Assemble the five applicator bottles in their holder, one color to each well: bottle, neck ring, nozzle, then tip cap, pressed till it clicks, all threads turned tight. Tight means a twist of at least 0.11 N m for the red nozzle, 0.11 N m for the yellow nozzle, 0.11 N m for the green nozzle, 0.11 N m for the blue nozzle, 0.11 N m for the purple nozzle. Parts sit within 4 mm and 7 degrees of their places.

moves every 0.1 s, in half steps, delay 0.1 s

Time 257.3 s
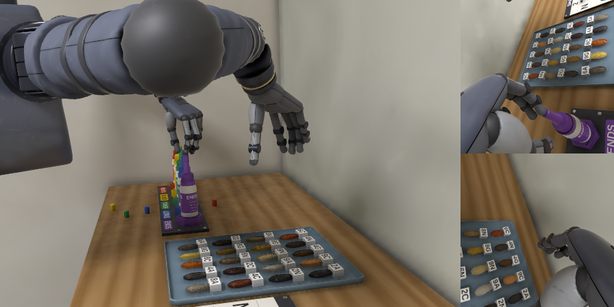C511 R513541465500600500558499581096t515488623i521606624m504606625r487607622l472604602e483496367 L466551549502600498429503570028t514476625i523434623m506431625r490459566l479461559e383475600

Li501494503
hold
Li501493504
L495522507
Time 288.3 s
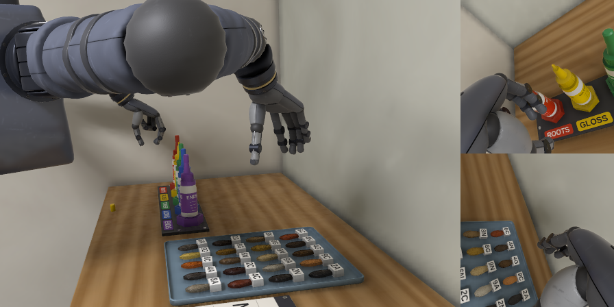C511 R513541466500600500558500581096t515488623i521606624m504606625r487607622l472604602e483496367 L430558613500600501408501461030t515476625i524431626m506431626r490460566l479461559e328496596

L448558435498490499500
L448558435500488500500
L449558437500488500500
L451560438500490500500
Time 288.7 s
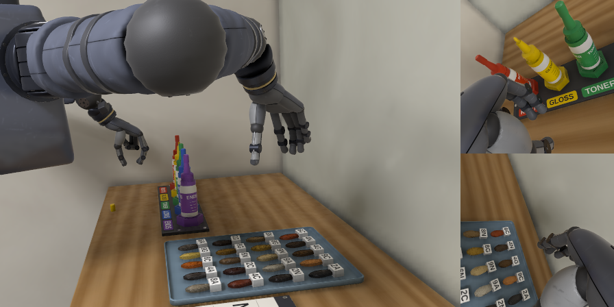C511 R513541466500600500558500581096t515488623i521606624m504606625r487607622l472604602e483496367 L419570599500600500411500454030t515476625i524431626m506431626r490460566l479461559e319499591

L454558441500490500500
L460550448499490502500
L470538461499492502500
L485520479500496500500
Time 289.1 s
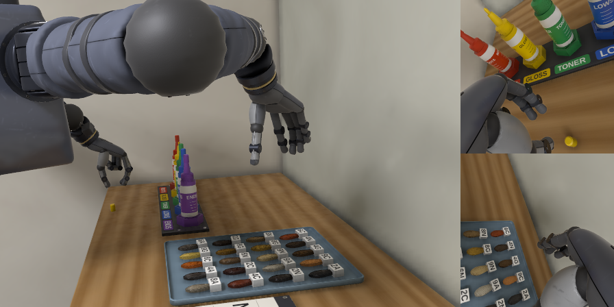C511 R513541466500600500558500581096t515488623i521606624m504606625r487607622l472604602e483496367 L410582587500600500415500447030t515476625i524431626m506431626r490460566l479461559e317500590

hold
hold
hold
hold
L499500502
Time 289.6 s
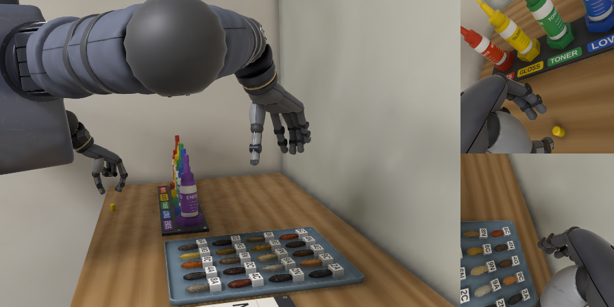C511 R513541466500600500558500581096t515488623i521606624m504606625r487607622l472604602e483496367 L409583585500600500416500446030t515476625i524431626m506431626r490460566l479461559e317500590

hold
L499500502
hold
hold
L502528501t500497500i500504500m500503500
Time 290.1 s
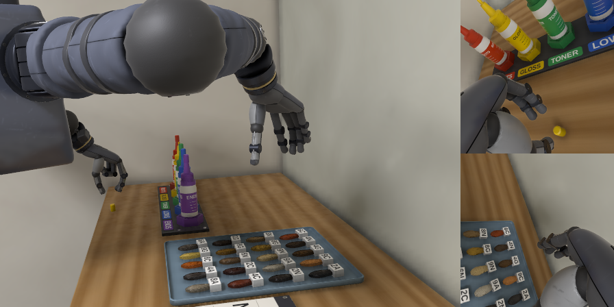C511 R513541466500600500558500581096t515488623i521606624m504606625r487607622l472604602e483496367 L409583586500600500416500446030t515476625i524431626m506431626r490460566l479461559e317500589

L502554501t500494500i500507500m500506500
L500556500
L500542500t500495500i500507500m500506500
L500526500t500495500i500507500m500506500
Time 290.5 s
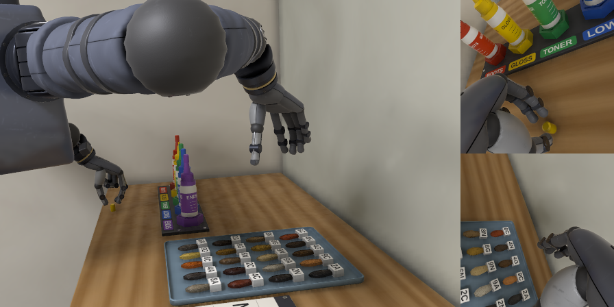C511 R513541466500600500558500581096t515488623i521606624m504606625r487607622l472604602e483496367 L409594586500600500416500446018t515470625i524438626m506437626r490460566l479461559e323502593

L498516499t500495500i500507500m500506500
Lt500495500i499507500m500506500
L500502500t500495500i499506500m500506500
Lt500500499i499501499m500506500
